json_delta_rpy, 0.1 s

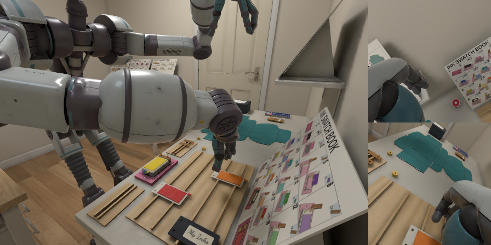R 736 38 66, -2 0 -100, 0 100 0, 34, tips 23 20 139, 23 96 141, 8 54 93. L 660 240 495, 0 0 -100, -100 0 0, 119, tips 22 14 152, 30 -130 154, 6 -130 154. Base. Camera 905 -455 412, -51 78 -36, 84 54 -2

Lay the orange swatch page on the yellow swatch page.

{"right": {"position": {"x": 3.7, "y": 0.2, "z": -6.9}}}
